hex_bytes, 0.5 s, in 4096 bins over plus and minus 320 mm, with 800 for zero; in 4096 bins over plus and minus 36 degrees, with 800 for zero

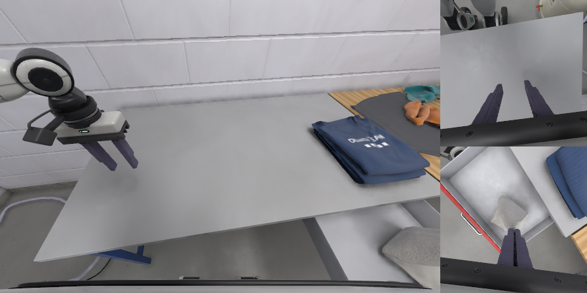R 660 342 54, 5 100 8, 59 -9 80, 3. L -285 357 251, 0 100 0, -99 0 -14, 50. Base. Head 0 48. Camera 1326, 0 74 67, 100 0 0

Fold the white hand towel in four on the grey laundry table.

8BC8325EE68D8B156EFCF8008008008008008009C8800800800800800
